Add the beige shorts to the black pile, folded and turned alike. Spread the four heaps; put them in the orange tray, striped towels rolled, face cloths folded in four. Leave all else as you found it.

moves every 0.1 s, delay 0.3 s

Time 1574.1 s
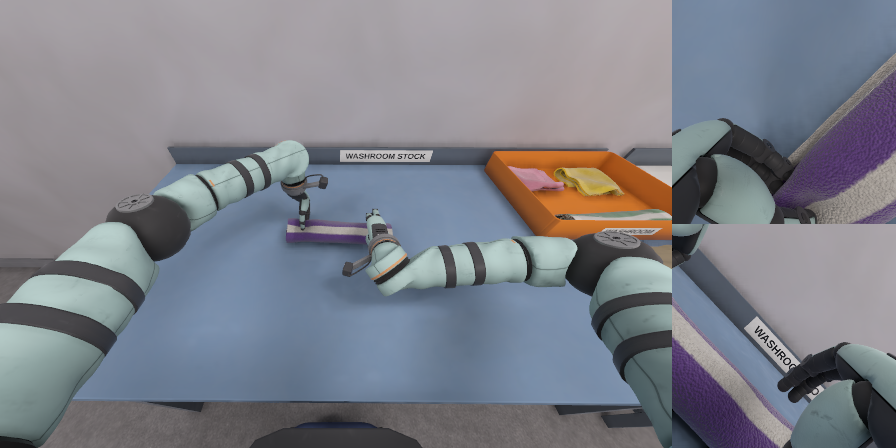C547 R521613347501585553501447585060t513503605i517576605m504575605e592567291 L476618359499585447499447415018t512478605i518447605m503447606e435558300 E500534

R499507498
R500504498
hold
hold
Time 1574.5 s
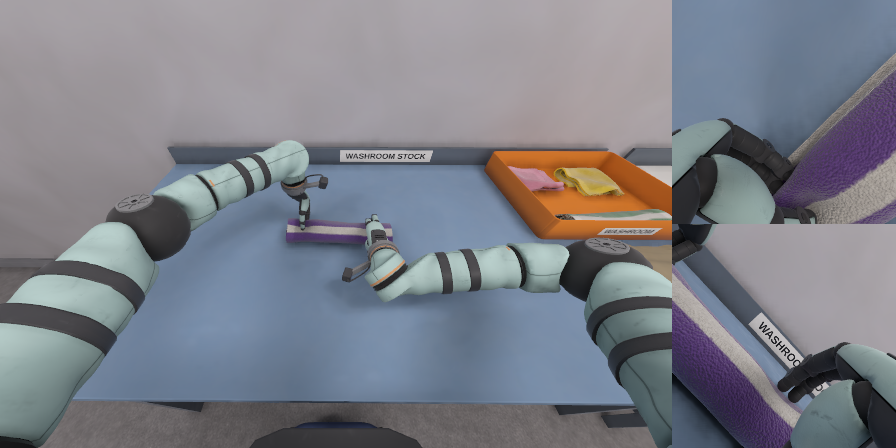C547 R521617346501585553501447585060t513503605i517576605m504575605e591570291 L476618359499585447499447415018t512478605i518447605m503447606e436558300 E500534

hold
R500501501t500505500i500495500m500494500
R500501503t500511500i500489500m500489500
R500501503t500511500i500489500m500488500e497497502
R500500503t500511500i500489500m500488500
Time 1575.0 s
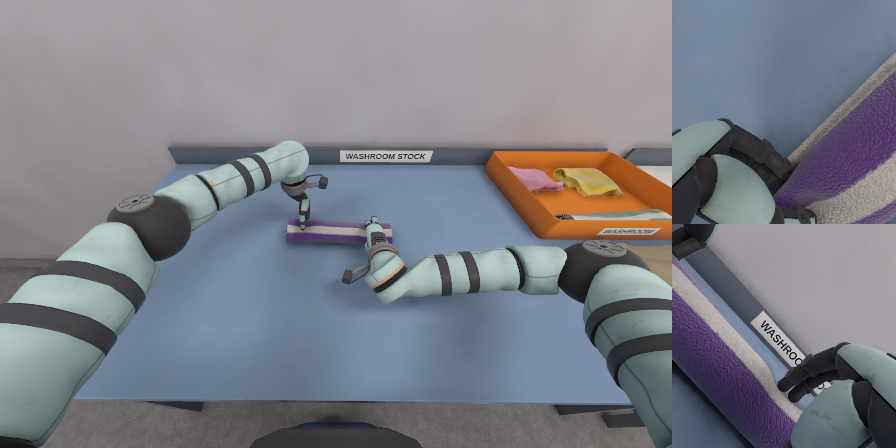C547 R521618346501585553501447585059t513505605i517576605m504576605e591571291 L476618359499585447499447415018t512478605i518447605m503447606e436559301 E500534

R500499502t500506500i500491500
R500499501t501513497i500490498m500495499
R500500502t502528491i500480495m500490497
R500500502t504537483i499474490m500486495
